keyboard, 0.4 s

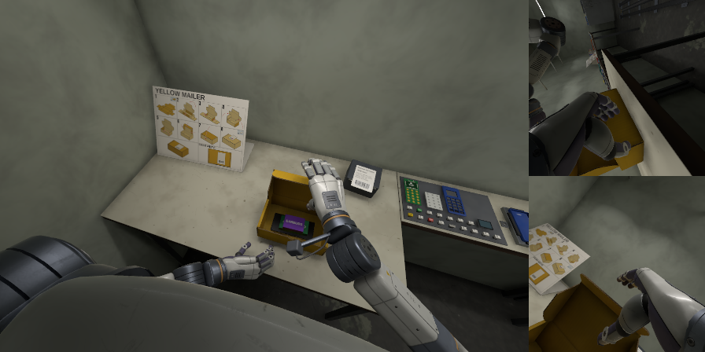R 119 453 321, -9 71 70, -9 -71 70, 96, tips 15 -12 123, 21 105 124, 4 106 125, -13 107 122, -28 104 102. L -20 658 213, 36 47 81, -91 0 41, 56, tips 15 -11 124, 21 -82 125, 4 -82 125, -12 -82 122, -28 -84 109. Head 18 52. Camera 1565, 0 79 61, 100 0 0

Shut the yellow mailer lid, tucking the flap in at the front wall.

R> a4 w7 k11 e9 j1 x1 L> d31 f4 s1 x1
